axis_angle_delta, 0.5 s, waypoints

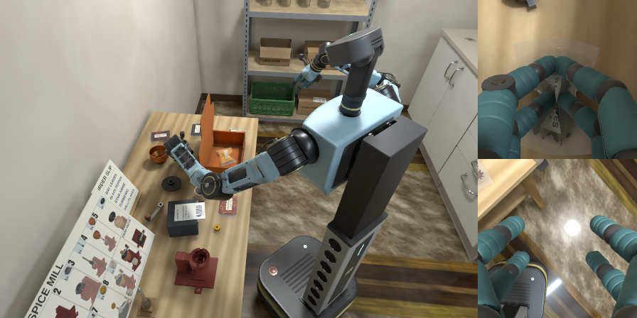R 482 -265 1071, 46 5 -89, 10 -99 0, 55, tips 19 -35 131, 19 35 131, -19 35 131, -19 -35 131. L 618 301 828, 40 -36 -84, -67 -75 0, 0, tips 19 4 132, 19 -7 133, -19 -9 132, -19 8 133. Base. Camera -370 744 1862, 57 -43 -70, -60 -80 0

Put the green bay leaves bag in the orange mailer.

right position: 0.0 0.0 0.0; gripper: 5.5; thumb: 0.0 0.0 0.0; index: 0.0 0.0 0.0; middle: 0.0 0.0 0.0; ring: 0.0 0.0 0.0
left position: 0.0 -0.1 1.4; rotation: -0.99 -0.08 -0.12 0.1; gripper: 0.0; thumb: 0.0 -1.2 -0.6; index: 0.0 1.8 -1.0; middle: 0.0 1.6 -0.8; ring: 0.0 -1.7 -0.9
base: 0.0 0.0 0.0
